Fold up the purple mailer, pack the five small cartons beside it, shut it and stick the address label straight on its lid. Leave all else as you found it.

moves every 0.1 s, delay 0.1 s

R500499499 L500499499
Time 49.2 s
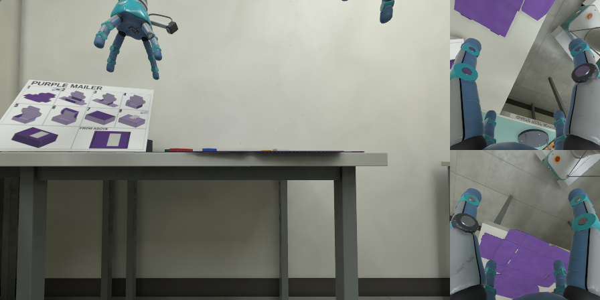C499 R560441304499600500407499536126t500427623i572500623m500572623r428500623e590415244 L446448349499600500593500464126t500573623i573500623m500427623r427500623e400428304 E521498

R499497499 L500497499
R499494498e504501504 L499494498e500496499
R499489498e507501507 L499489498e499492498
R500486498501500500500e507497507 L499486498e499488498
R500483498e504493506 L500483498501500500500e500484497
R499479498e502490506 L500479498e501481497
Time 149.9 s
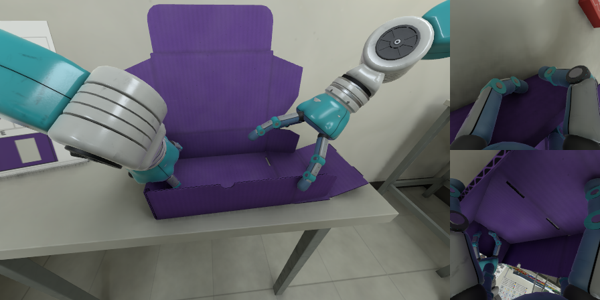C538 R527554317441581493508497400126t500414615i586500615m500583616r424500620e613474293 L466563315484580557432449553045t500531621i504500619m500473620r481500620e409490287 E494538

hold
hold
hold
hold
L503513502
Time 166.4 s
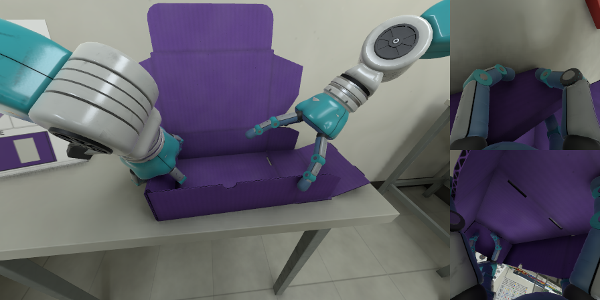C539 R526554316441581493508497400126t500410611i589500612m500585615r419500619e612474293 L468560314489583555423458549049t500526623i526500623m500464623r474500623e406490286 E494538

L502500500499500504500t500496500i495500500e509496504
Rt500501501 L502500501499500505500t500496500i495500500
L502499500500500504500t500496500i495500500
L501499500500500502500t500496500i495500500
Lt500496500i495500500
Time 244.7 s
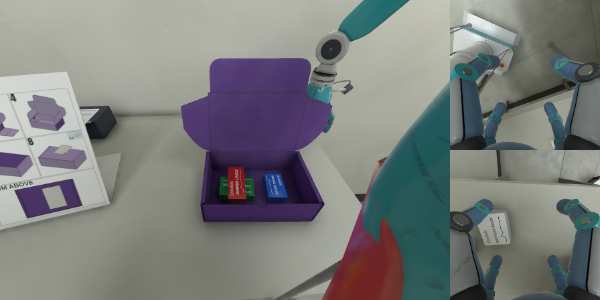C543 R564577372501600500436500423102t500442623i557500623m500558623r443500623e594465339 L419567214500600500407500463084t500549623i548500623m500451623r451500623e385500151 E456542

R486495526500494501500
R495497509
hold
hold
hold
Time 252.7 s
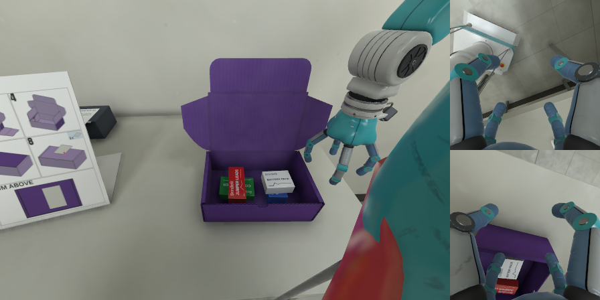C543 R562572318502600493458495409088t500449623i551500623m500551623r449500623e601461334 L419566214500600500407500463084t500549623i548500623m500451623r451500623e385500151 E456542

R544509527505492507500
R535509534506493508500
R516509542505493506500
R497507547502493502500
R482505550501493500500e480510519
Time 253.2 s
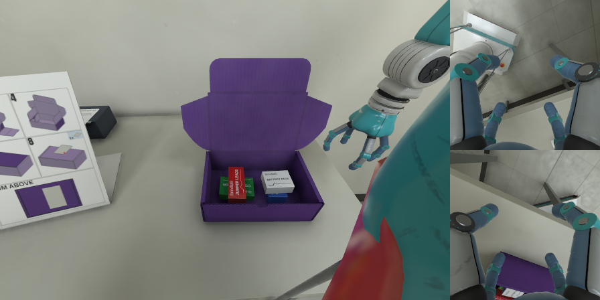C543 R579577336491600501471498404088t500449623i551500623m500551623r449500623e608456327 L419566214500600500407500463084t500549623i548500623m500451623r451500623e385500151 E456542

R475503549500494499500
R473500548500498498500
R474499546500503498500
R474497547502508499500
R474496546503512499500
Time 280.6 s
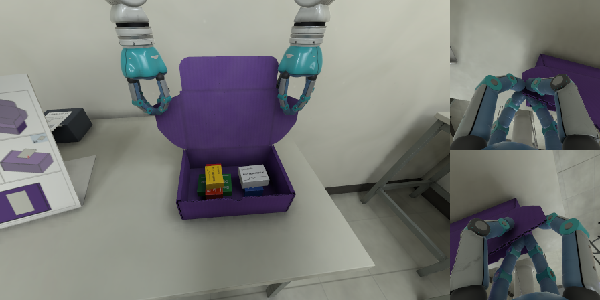C543 R537550342500599489547491412019t500473623i528500623m500505624r493500624e585469300 L459551337501599489543509590002t500510619i509500619m500495616r491500618e410481292 E497542

R498499495501507499500t500514493 L502498496501493501500t500497499i494500497m500501500r504500498
R498499491502513499500t500513494m500477484r524500483 L503498492502486502500t500498499i495500497
R497498489503516499500i494500498m500481489 L504498489502483502500t500495498i492500496m500503498r507500497
R496497489503516499500t500512495m500490496 L505498489503482501500t500493497i490500495m500506497r509500496
R495497489503517499500r520500485 L505498490503482501500t500492496i487500493m500508496r510500495
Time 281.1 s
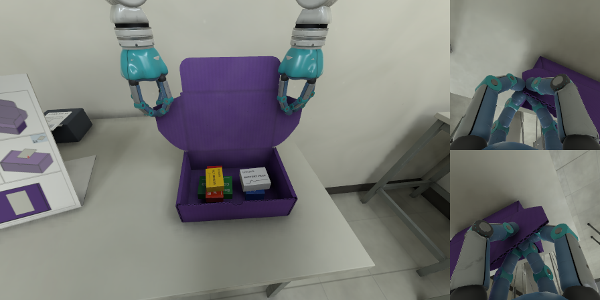C543 R537550340500600492532492405000t500480621i510500616m500490615r497500622e587468300 L460551335500600491527508596003t500510620i510500619m500495617r492500618e408481291 E497542

R494498489503517499500m500491494 L506498490503482501500t500491495i486500491m500508495r511500493
R492498489503517500500t500515493e500492500 L508498490503482501500t500490495i484500491m500509495r512500493e497500499
R491497489503517501500 L509498490503482500500e497498499
R490498489503516501500 L510498491503482500500
R490498490503516501500 L510500491503482500500
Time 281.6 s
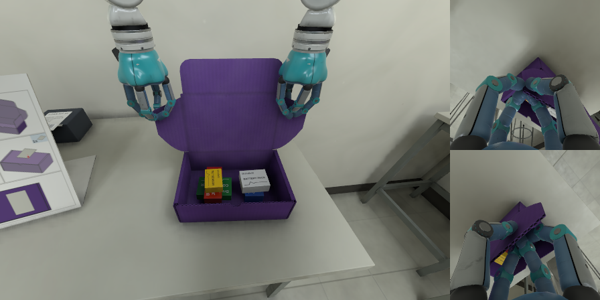C543 R535550335500600498499498400000t500478622i509500617m500488616r498500621e589464300 L462550330500600497494503600000t500510620i509500620m500496617r492500618e405480291 E497542

R489499490503516501500 L510502491503482499500
R488499491503516501500t500515493m500494495r519500486 L509503491503482499500
R487500491502516502500 L509504492503482499500
R487501492502516502500 L509505493503483499500
R487501492503516502500m500497497 L510506493503483499500t500489494i486500492
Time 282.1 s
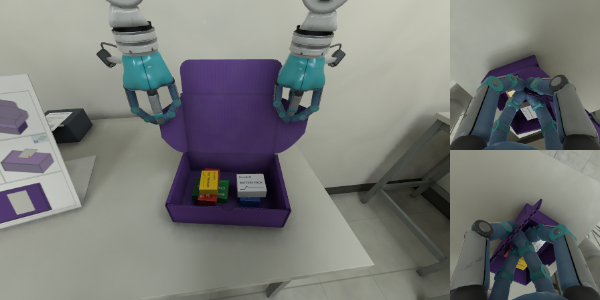C542 R533550331500600504468503405000t500478623i509500616m500487615r500500621e589463300 L466549327500600503461497592001t500510621i508500619m500496617r492500619e404480291 E497542

R487501492504516502500e492496502 L509506493503483499500
R487502492504516503500t500517492m500495495r517500487 L508507494504483498500
R488502493505516503500 L508508494505483498500
R490502493506516503500 L508507493505483498500
R490502492506515504500 L508507493506483498500
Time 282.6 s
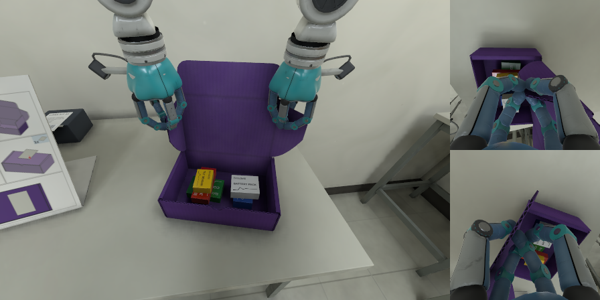C543 R529552327499599511441509420000t500477623i509500616m500487614r500500621e587462300 L470551323500599510434492575000t500510620i507500619m500496617r493500619e405482290 E497542

R490504491507514504500 L507508494507483498500t500489493i489500493
R492507490508514503500 L507508492508484498500e503507500
R494510488511511503500m500496497e493506502 L505511489511488498500
R495513486513507504500m500497498 L503514487514492499500t500490494i488500493
R497517485514504503500t500518491m500498499r516500488 L502516486516495500500i490500494
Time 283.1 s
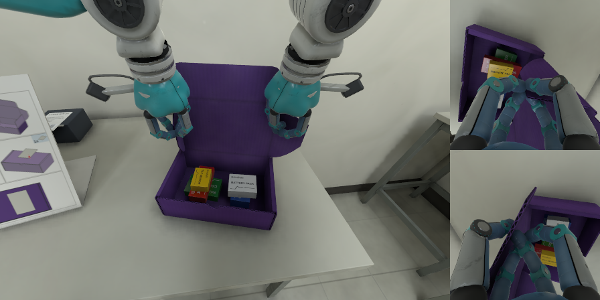C542 R525553323499596528422517440000t500475623i509500616m500486613r501500620e585462301 L474553320499597525416485551000t500509620i506500618m500495617r492500619e405485290 E497542

R499520486515502503500t500517492m500496498 L502517485517498501500
R501522487515501503500 L502518486518500501500i489500493
R502522488515500502500 L501519487518500501500
R503524489515500502500 L501520487518500502500t500489494i488500493m500511494r513500493
R503526490516500502500 L501521488518501502500r513500492
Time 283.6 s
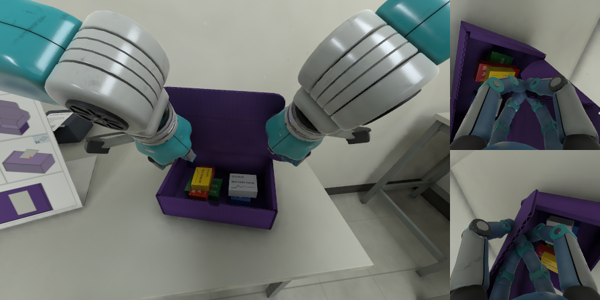C542 R525559316497582557420532450000t500475623i510500617m500485613r501500620e583473301 L475561313497584554413470540001t500509620i506500618m500495618r492500619e408495288 E497542

R503527491515500502500 L502522490517501502500m500511493
R502526489513500502500e487537494 L501522490516501502500i487500492m500511493r514500491
R500518489508499502500t500519492 L500514492511501502500
Li486500492m500512493r513500492
Rm500497497 L500499500t500504504i504500504m500494505r495500504
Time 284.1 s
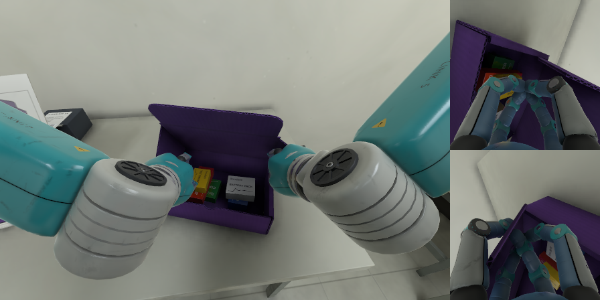C543 R525567313496563577420544460000t500474623i510500617m500484613r502500620e577488299 L475569308495565576415457531000t500506619i507500619m500495618r493500619e413506284 E497542

Lt500502504i503500504m500496505r497500504
Lt500500503i501500503m500498504r499500503
R500499500500500500500 Lt500496500i497500501m500502501r502500501
Lt500495500i495500500m500505500r504500500
Lt500495500i494500500m500505500r505500500
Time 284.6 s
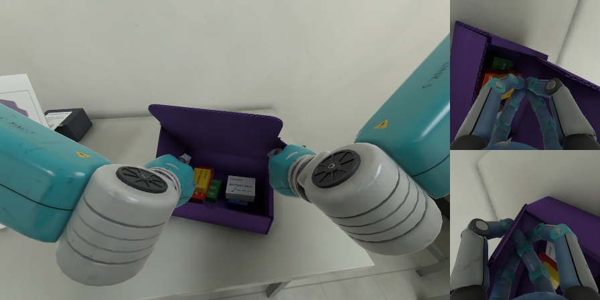C543 R526567313496564577420544459000t500475623i510500617m500485613r501500620e577488299 L475570308495564576415457531003t500508623i509500623m500491623r490500623e413506284 E497542

Lm500505500r505500500
Lt500497498i495500498m500504498r505500499
Lt500491495i488500493m500512494r511500494
L497498498499503501500t500492496i490500494m500509494r509500495
L493498497497507503500t500496498i494500497m500505497r506500497
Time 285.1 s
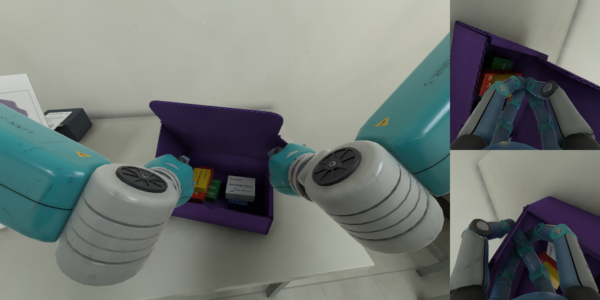C543 R526566313496564577420544459000t500475623i510500617m500485613r501500620e577488299 L475570308495564576415457531000t500506624i507500625m500493624r492500624e413506284 E497542

L490497496496510504500t500506499i504500499m500495499r496500499
L489497495496511504500t500504499i501500499m500498499r499500499
L489497495496511504500t500507499i506500499m500493499r494500499
L489497496496511505500t500503500i502500500m500497500r498500500
L490497496496510505500t500508500i509500500m500491500r492500500
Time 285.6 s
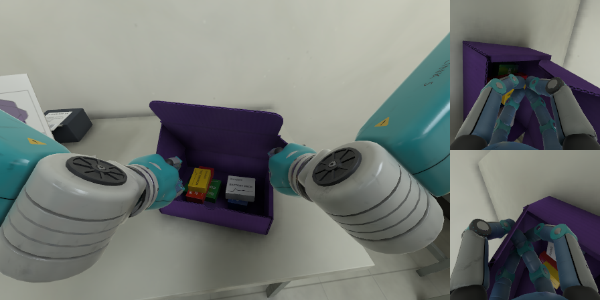C543 R526566313496564577420544459000t500475623i510500617m500485613r501500620e577488299 L470569306503569572425454548007t500511623i510500624m500490623r490500623e406499285 E497542

L490498495496510504500t500503500i503500500m500497500r497500500
L489497496496511504500t500508500i509500500m500491500r491500500
L490496497496511504500t500502500i502500500m500498500r498500500
Rt500517493m500495495r516500487 L493495501495509504500t500508500i509500500m500491500r491500500
L496493505494506504500t500501500i502500500m500498500r498500500
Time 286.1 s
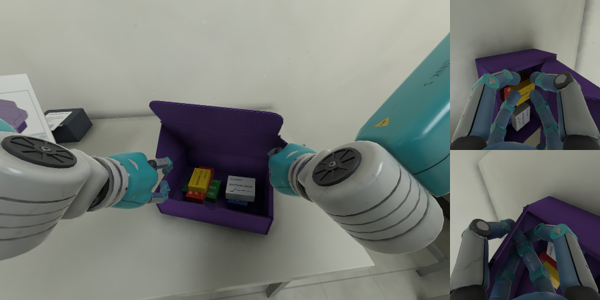C543 R526566313496564577420544459000t500475623i510500617m500485613r501500620e577488299 L465568304511575565440453565024t500519623i518500623m500482623r482500623e399490286 E497542

L499491509495504503500t500507500i508500500m500492500r492500500
L501490512495502501500
L502490513495501501500
L503490513495500501500e506480506
L504489514496500501500e507480506
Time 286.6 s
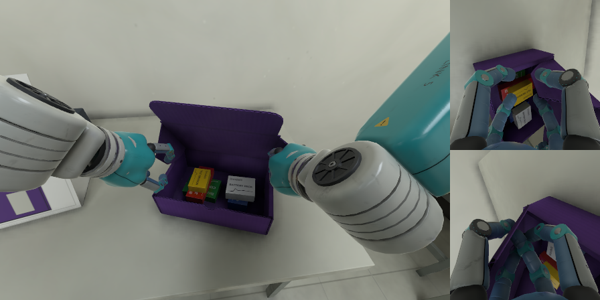C543 R526566313496564577420544459000t500475623i510500617m500485613r501500620e577488299 L464564309512581557447457573039t500527623i526500623m500474623r474500623e398480288 E497542

L505489516497500501500e505486504
L504491512e504490503
L502495504499500500500e503497501
L500498500
Lt500497500i497500500m500501500r502500500
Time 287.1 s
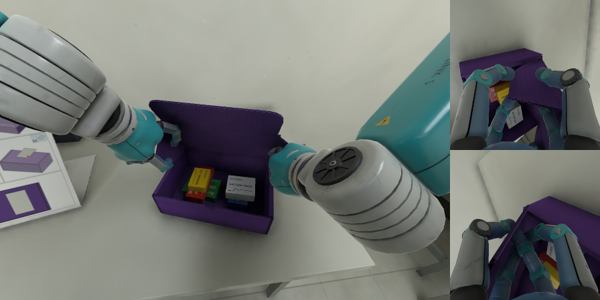C543 R526566313496564577420544459000t500475623i510500617m500485613r501500620e577488299 L466560315511584553448460575040t500527623i527500623m500473623r473500623e401473290 E497542

Lt500494500i494500500m500505500r505500500
hold
Lt500494500i494500500m500505500r505500500
Lt500494500i494500500m500505500r505500500
Lt500494500i494500500m500505500r505500500
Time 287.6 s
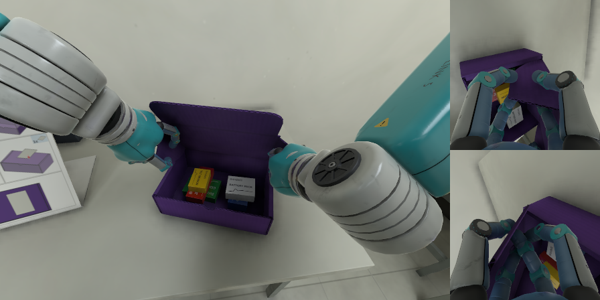C543 R526567313496564577420544459000t500475623i510500617m500485613r501500620e577488299 L466560315511584553447460575030t500521623i521500624m500477623r478500623e400474290 E497542

Lt500494500i494500500m500505500r505500500
Lt500494500i494500500m500505500r505500500
Lt500494500i494500500m500505500r505500500
Lt500494500i493500500m500505500r505500500
Lt500494500i493500499m500505500r506500500
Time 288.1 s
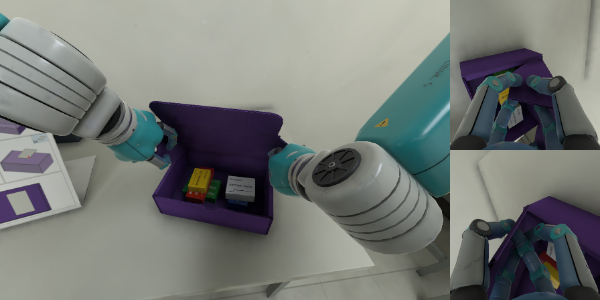C543 R526567313496564577420544459000t500475623i510500617m500485613r501500620e577488299 L466560315511584553447460575014t500511624i513500624m500484623r485500623e400474290 E497542

Lt500494500i493500499m500505500r506500500
Lt500499499i493500499m500506499r502500499
Lt500496497i495500497m500504498r505500497
Lt500488493i484500490m500514492r516500491
Lt500481488i476500481m500523484r525500483
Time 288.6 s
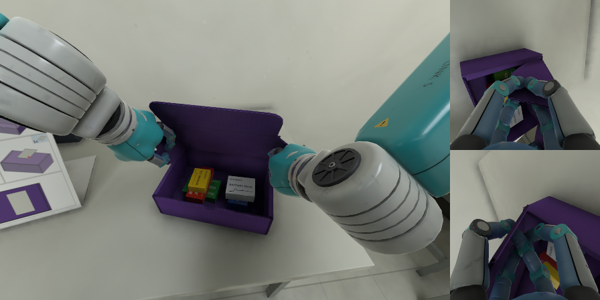C543 R526567313496564577420544459000t500475623i510500617m500485613r501500620e577488299 L466560315511584553447460575006t500508624i508500625m500489624r488500624e400474290 E497542

Lt500479485i472500477m500527480r528500479
Li472500478m500525481r527500480
Lt500480486i473500479r526500481
hold
hold
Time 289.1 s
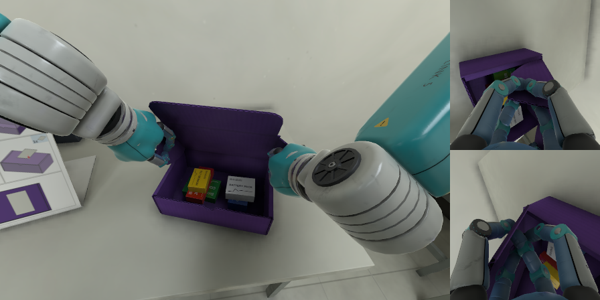C543 R525566313496564577420544459000t500475623i510500617m500485613r501500620e577488299 L466561315511584553447460575001t500506623i506500623m500491622r491500622e400474290 E497542

R503496494498498494500t500511496i497500498m500496496r511500492
R507492490496496487500t500503499i499500499m500499499r503500498
R509489489495495484500t500499500i501500500m500501499r499500500
R509487489495495484500t500497500i503500501m500502499r498500500
R509487489495495484500t500496500i504500501m500503499r498500499
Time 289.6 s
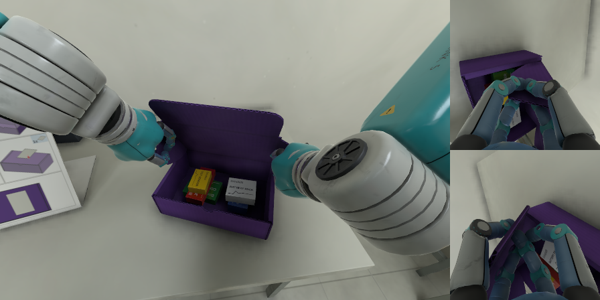C543 R528564310501568573429552452000t500475623i510500616m500487614r499500622e575484300 L466560315512584552448460575001t500506623i506500623m500492622r491500623e400474290 E497542

R508488489495494485500t500495500i507500502m500509503r494500500
R507491492495492486500t500488500i518500504m500528508r477500501
R505494495494490487500t500492500i516500505m500538510r474500502
R504495497494489488500t500497500r478500501
R504496498494488489500t500503500i506500502m500523504
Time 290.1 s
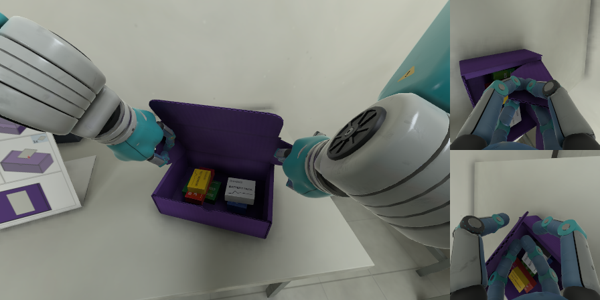C543 R532560305511574567453563438031t500464623i525500621m500508619r482500622e572475302 L466560315512584553448460575001t500506623i506500623m500491622r491500623e400474290 E497542

R504497499494488490500t500505500i503500501 Li473501479m500524483r526501481
R504497499493488490500i502500501m500507501 Li473501479r526501481
R504498500493487490500e495482500 Li473501479r526502481
R504498500494487491500i501500500m500502500 Li473502479r526502481
R503498500494487491500 Li473502479r526502481
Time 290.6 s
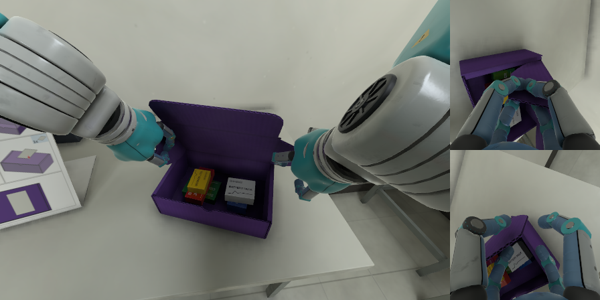C543 R534559304511579560481561423049t500468623i531500623m500530623r469500623e570466302 L466560315512584552448460575001t500506623i506500623m500491622r491500623e400474290 E497542

R503498500493487491500 Li473502479r526502481
R503498500493487491500 Li473502479r526502481
R503498500494488491500 Li473502479r526502481
R502498500497492495500 Li473502479r526502481
R501498499499497498500 Li473502479r526502481
